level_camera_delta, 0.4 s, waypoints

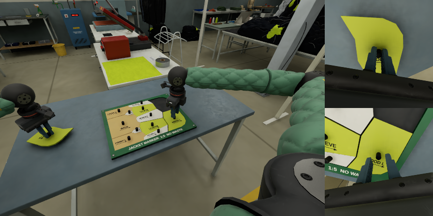R 67 486 550, 0 100 1, 53 0 85, 30. L -513 497 421, 0 100 0, -43 0 -90, 12. Base. Camera 528, 0 63 77, 100 0 0

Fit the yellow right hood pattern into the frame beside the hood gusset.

R546435496499500500500 L552467526500474500488 B500500500
